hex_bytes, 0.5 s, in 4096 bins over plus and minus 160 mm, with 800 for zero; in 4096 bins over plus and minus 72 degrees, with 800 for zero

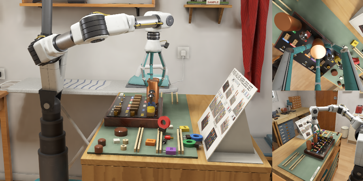R 81 351 1660, 0 100 1, 9 1 -100, 52, tips 0 -31 205, 28 18 205, -28 17 205. Base. Camera 527, 0 23 97, 100 -1 0

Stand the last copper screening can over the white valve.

7FD81482F7F980A800C9A800800800800800800800800800800800800
